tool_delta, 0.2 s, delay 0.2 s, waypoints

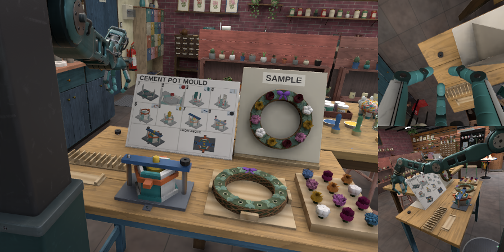R -312 305 1182, 0 100 0, 44 0 -90, 37, tips 0 -27 152, 23 13 152, -23 13 152. Base. Camera 520, 1 37 93, 100 -4 0

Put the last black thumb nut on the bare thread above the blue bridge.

R500500543500500501501t500500500i499500500m500500500 B500500500
